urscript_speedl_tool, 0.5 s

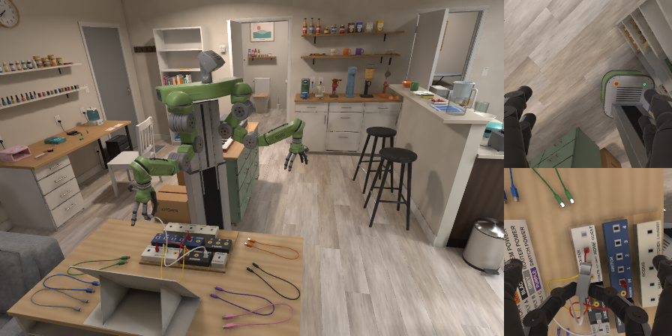R -511 732 1080, -9 100 3, 31 0 95, 126, tips 18 -83 142, 18 82 143, -18 6 142, -18 -19 147. L 250 730 1573, 0 100 0, -79 0 -61, 126, tips 18 74 147, 18 -74 147, -18 -74 147, -18 74 147. Base. Camera 1775, -2 43 90, 100 4 0

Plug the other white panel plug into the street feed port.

speedl(in_tool([0.001, -0.001, 0.001, 0.00, 0.00, 0.00]), a=5) # right
rq_move(0) # right
set_thumb([0.000, 0.000, 0.000]) # right
set_index([0.000, 0.000, 0.000]) # right
set_middle([0.000, 0.000, 0.000]) # right
set_ring([0.000, 0.000, 0.000]) # right
speedl(in_tool([-0.001, 0.002, -0.001, 0.00, 0.00, 0.00]), a=5) # left
rq_move(0) # left
set_thumb([0.000, 0.000, 0.000]) # left
set_index([0.000, 0.000, 0.000]) # left
set_middle([0.000, 0.000, 0.000]) # left
set_ring([0.000, 0.000, 0.000]) # left
set_base([0.001, 0.001, 0.000])
